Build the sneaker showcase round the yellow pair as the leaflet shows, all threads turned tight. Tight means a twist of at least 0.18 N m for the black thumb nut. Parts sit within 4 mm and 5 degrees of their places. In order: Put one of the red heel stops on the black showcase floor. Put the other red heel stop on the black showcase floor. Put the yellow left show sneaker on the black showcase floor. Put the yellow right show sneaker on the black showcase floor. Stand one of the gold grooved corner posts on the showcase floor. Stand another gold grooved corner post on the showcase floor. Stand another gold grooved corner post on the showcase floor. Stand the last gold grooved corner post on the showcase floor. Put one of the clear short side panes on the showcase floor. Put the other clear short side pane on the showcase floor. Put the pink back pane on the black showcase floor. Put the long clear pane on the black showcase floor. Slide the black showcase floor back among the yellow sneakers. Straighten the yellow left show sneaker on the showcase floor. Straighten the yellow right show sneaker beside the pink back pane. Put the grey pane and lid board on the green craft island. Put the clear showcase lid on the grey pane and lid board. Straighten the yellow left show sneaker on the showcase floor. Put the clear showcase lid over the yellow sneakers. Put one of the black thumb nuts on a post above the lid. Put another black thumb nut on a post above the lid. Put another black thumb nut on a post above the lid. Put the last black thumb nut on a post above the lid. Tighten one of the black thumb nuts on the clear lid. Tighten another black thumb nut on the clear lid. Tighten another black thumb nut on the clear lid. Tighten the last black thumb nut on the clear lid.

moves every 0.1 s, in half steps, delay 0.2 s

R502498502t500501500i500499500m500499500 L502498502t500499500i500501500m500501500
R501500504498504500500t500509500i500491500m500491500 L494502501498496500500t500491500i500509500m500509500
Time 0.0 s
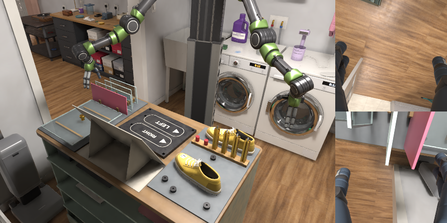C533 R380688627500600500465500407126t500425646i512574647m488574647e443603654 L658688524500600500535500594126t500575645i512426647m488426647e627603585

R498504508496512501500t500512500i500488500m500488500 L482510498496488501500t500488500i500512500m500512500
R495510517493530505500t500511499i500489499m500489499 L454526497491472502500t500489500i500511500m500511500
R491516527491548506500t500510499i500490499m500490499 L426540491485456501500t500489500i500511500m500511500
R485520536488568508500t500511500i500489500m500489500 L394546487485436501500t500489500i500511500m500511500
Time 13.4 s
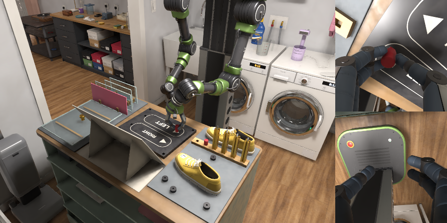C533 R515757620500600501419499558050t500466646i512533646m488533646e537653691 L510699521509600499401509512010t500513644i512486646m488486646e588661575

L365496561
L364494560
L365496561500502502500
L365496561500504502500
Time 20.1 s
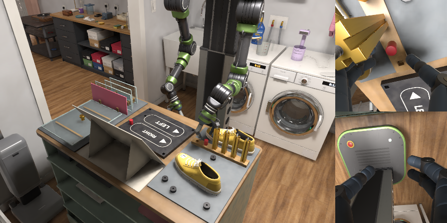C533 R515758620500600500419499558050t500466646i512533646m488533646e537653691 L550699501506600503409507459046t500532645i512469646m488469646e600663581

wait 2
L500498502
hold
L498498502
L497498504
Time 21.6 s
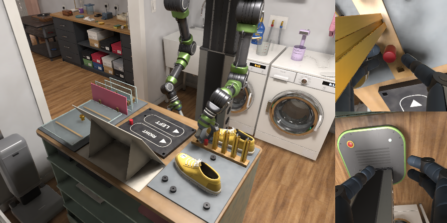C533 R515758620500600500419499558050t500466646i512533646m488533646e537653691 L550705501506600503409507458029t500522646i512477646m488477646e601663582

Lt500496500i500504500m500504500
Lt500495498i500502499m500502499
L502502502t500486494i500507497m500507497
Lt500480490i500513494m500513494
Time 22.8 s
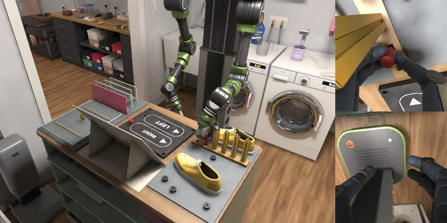C533 R515758620500600500419499558050t500466646i512533646m488533646e537653691 L549702501506600503409506460010t500512644i512485646m488485646e601663582

L390488592500562498500
L382492599500568500500
L380494602500570500500
L380494600502570500500
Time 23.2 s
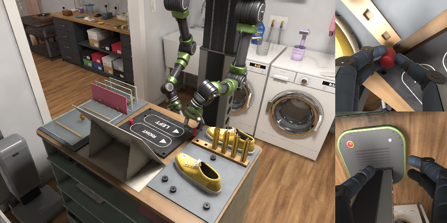C533 R515758620500600501419499558050t500466646i512533646m488533646e537653691 L533698514508600500401508490010t500512644i512485646m488485646e598663581

L380496602502570500500
L380496602502570500500
L380496602500570500500
L380496602500570500500t500482492m500517493
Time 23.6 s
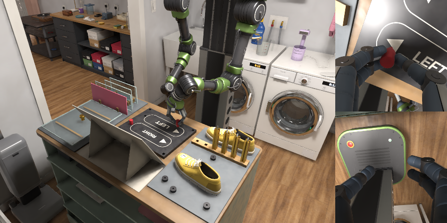C533 R515758620500600501419499558050t500466646i512533646m488533646e537653692 L511698532508600497406509532010t500512644i512485646m488485646e591662579

L380498602500568500500
L380498602500568500500
L382498601500568500500
L387498596500566500500
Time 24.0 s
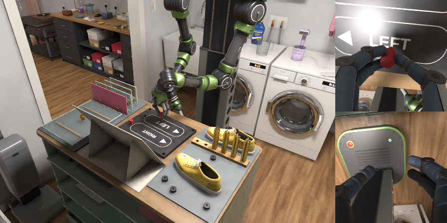C533 R515758620500600501419499558050t500466646i512533646m488533646e537653692 L490697550507599493428510568010t500512644i512485646m488485646e578659577

L404506583500556500500
L428514565502544500500
L460530537
L487538514
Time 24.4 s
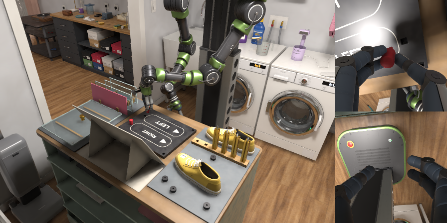C533 R515758620500600500419500558050t500466646i512533646m488533646e537653692 L470698566505599490459511590010t500512644i512485646m488485646e560651577

L504530501500500502500
hold
hold
hold
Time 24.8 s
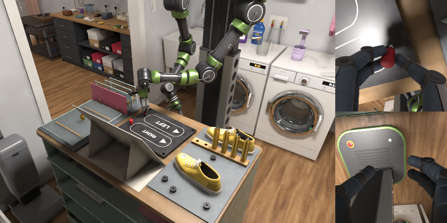C533 R515758620500600500419500558050t500466646i512533646m488533646e537653692 L467704569504599490465511593010t500512644i512485646m488485646e555648578

hold
hold
hold
L504500499
hold
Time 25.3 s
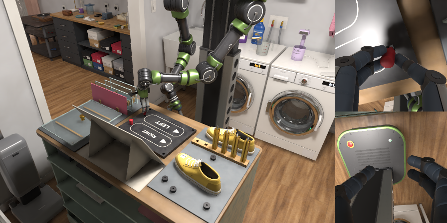C533 R515758620500600500419500558050t500466646i512533646m488533646e537653691 L467704569504599490465511593010t500512644i512485646m488485646e555649578

hold
L504498501
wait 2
L504500503502502500500
L504502503
L504504503
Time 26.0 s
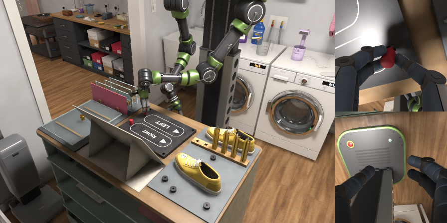C533 R515758620500600500419500558050t500466646i512533646m488533646e537653691 L467704569504599490465511593010t500512644i512485646m488485646e556649578

L502504502t500483493i500517493
L502508502
L502510500
L502514500
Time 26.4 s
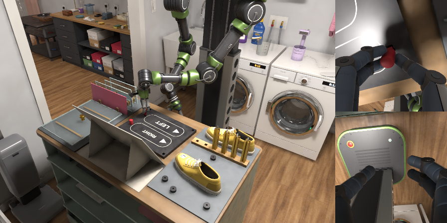C533 R515758620500600500419500558050t500466646i512533646m488533646e537653691 L467705569504599491466510593010t500512644i512485646m488485646e556649578

L502516500
L504516501
L504512501
hold
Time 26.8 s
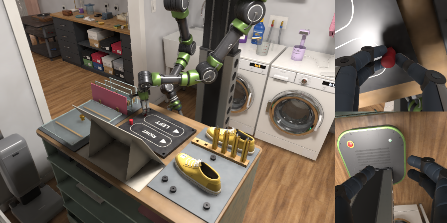C533 R515758620500600500419500558050t500466646i512533646m488533646e537653691 L467708569504600491466510593010t500513645i512485646m488486646e555649578

hold
hold
L502498500t500491496i500508497m500509497
L502496500t500499500i500501500m500501500
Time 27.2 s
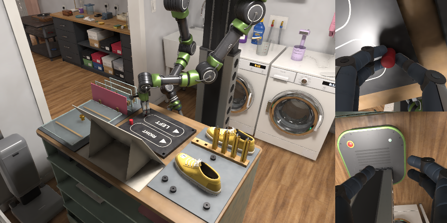C533 R515758620500600500419500558050t500466646i512533646m488533646e537653691 L467709569503600491466510593010t500513645i512485646m488486646e556649578

Lt500501500i500499500m500499500
Lt500502500i500497500m500497500
Lt500503500i500496500m500496500
L502494502t500509500i500492500m500492500
L501482504t500518500i500484500m500484500
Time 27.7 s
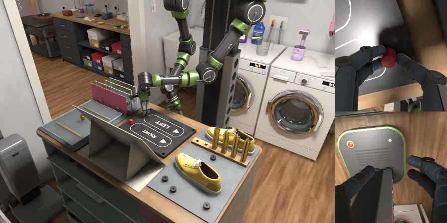C533 R515758620500600500419500558050t500466646i512533646m488533646e537653691 L467709569504600491466510593016t500515645i512483646m488483647e556649578

L502466502500502500500t500523500i500478500m500478500
L507446493500498500500t500526500i500474500m500474500
L515434478498490500500t500525500i500475500m500475500
L534444444496472499500i500484500
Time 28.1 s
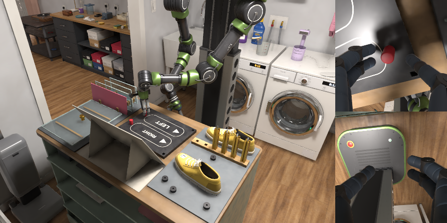C533 R515758620500600500419500558050t500466646i512533646m488533646e537653691 L467705570504600491466510594054t500536646i512464647m488465647e555649578

L553460409495456497500m500492499
L569472381495444497500
L575474368495438497500
L578476365495436495500
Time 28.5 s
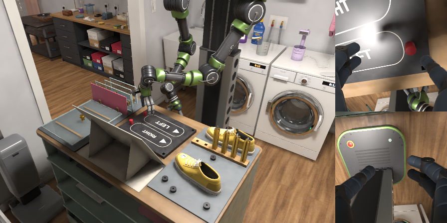C533 R515758620500600500419500558050t500466646i512533646m488533646e537653691 L473696558506599489450512585094t500556646i512445647m488445647e559651576

L578476363495436495500
L578478365497436495500
L578478365497436495500
L578478363497436495500
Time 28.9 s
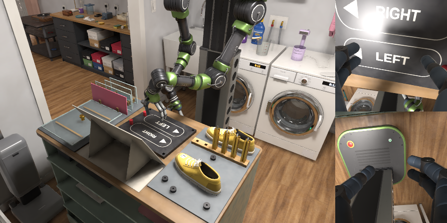C533 R515758620500600500419500558050t500466646i512533646m488533646e537653691 L487692534513599491421516559095t500556646i512444647m488444646e567653570

L578478363497436495500
L578480363497436495500
L578482363497436493500
L578480363497436493500
